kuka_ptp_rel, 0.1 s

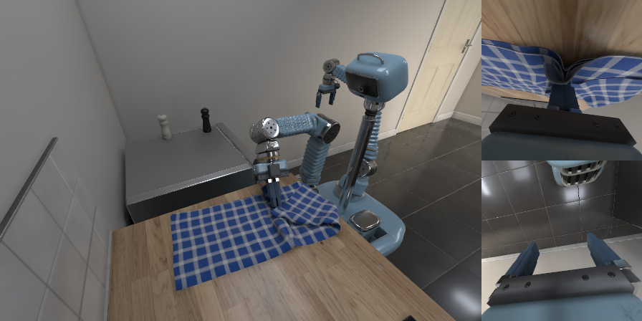R joints -12 12 16 64 -23 113 21, 425 -203 931, 0 0 -100, 0 100 0, 94. L joints 77 -28 -21 88 -43 83 67, -174 526 931, -61 14 -78, -21 -98 -1, 4. Torso joints 239. Camera -575 806 1405, 77 -33 -55, -41 -91 -4

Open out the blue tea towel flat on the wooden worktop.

L: PTP_REL {A1 0.17, A2 -0.17, A3 0.14, A4 0.20, A5 -0.06, A6 0.11, A7 0.19}
L: GRIP(2.2)
